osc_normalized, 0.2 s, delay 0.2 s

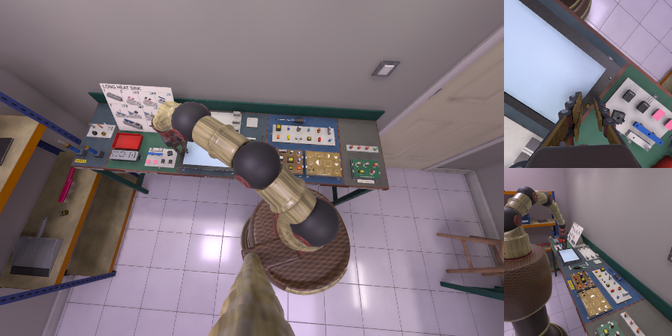R 622 438 40, 0 0 -100, -34 94 0, 23. Base. Camera 34 183 1053, 34 -10 -93, -27 -96 1

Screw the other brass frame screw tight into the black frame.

[-0.002, -0.004, 0.001, -0.001, 0.000, -0.004, 1.00, 0.000, 0.000, 0.000]
